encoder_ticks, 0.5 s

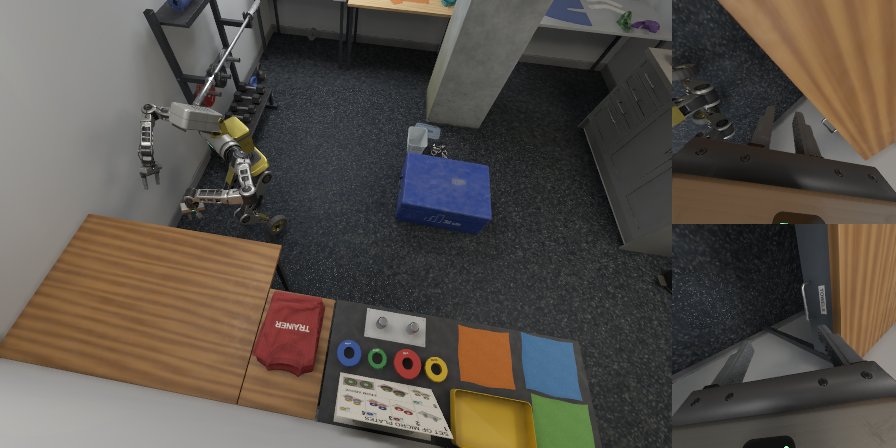R joints 101 51 -105 111 77 -49 -60, 510 -134 883, 46 35 -82, 66 48 58, 90. L joints 119 69 -112 115 -83 73 -63, 435 270 922, 26 -16 -95, 91 -30 30, 26. Torso joints 308. Base. Camera 436 1407 2361, -34 -34 -87, -73 68 2
3198,2627,850,3313,2929,1488,1368,90,3400,2831,773,3362,1106,2877,1328,26,308,0,0,2048

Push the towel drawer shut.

3196,2623,851,3309,2930,1488,1367,90,3399,2831,773,3362,1106,2876,1328,26,308,0,0,2048
